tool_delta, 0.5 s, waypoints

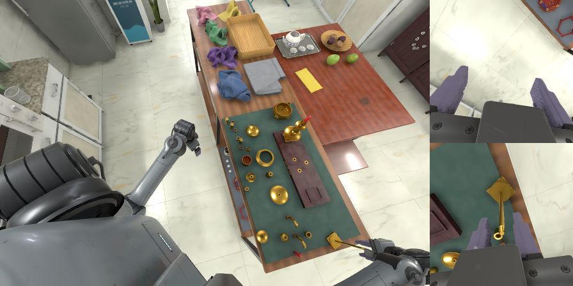R 606 785 -157, 0 100 0, 4 0 -100, 34. L -123 812 296, 0 100 0, 70 0 -72, 94. Base. Camera 977, 0 93 37, 100 0 0

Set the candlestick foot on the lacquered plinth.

R500500532500500500466 L500500500 B500500500
